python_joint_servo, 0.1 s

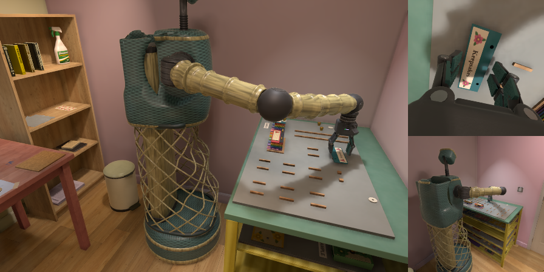R joints 85 34 85 82 -93 -81 141, 864 -157 56, 0 1 -100, -100 6 0, 66. Torso joints 712. Base. Camera 470 -1342 632, -20 88 -43, 97 23 0
arm.servo_j([1.489, 0.602, 1.477, 1.432, -1.618, -1.415, 2.463])
arm.gripper.move(0.066)
torso.move(0.712)
base.move(0.000, 0.000, 0.000)

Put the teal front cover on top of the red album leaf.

arm.servo_j([1.482, 0.602, 1.466, 1.428, -1.622, -1.399, 2.461])
